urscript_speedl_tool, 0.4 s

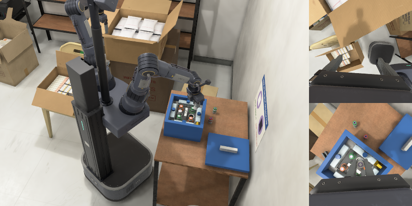R 275 1239 1206, 20 97 12, 50 1 -87, 23. L -359 1144 1859, 0 100 0, 71 0 -71, 110. Base. Camera 1436, 2 72 70, 100 -2 0

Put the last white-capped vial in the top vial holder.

speedl(in_tool([-0.055, -0.026, 0.103, 0.01, -0.01, -0.01]), a=5) # right
rq_move(221) # right
speedl(in_tool([0.000, -0.001, 0.000, 0.00, 0.00, 0.00]), a=5) # left
rq_move(0) # left
set_base([0.000, 0.000, 0.000])
